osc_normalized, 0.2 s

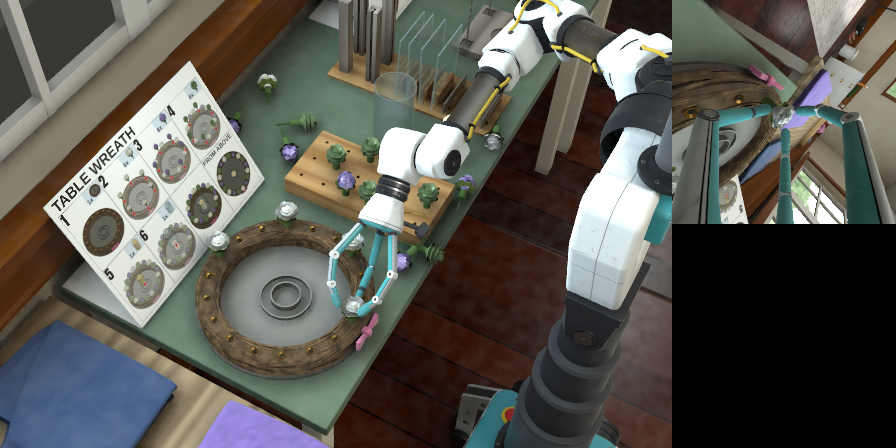R 381 152 871, -12 83 -55, -13 54 83, 41, tips 0 -29 198, 21 16 199, -20 15 199. Base. Camera -75 914 2229, 33 -52 -78, -85 -53 -1

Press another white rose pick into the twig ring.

[0.004, -0.034, 0.028, 0.000, 0.000, 0.000, 0.54, 0.000, 0.000, 0.000, 0.000, 0.000, 0.000, 0.000, 0.000, 0.000, 0.000, 0.000, 0.000]
